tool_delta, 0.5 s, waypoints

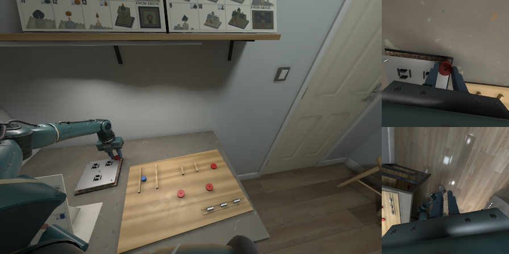R 526 311 0, 1 100 0, 65 -1 -76, 12. L -415 546 486, 0 100 0, 99 0 17, 31. Base. Camera 591, 0 58 82, 100 0 0

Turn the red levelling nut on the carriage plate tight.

R500500500 L499500499501499422515 B500500500
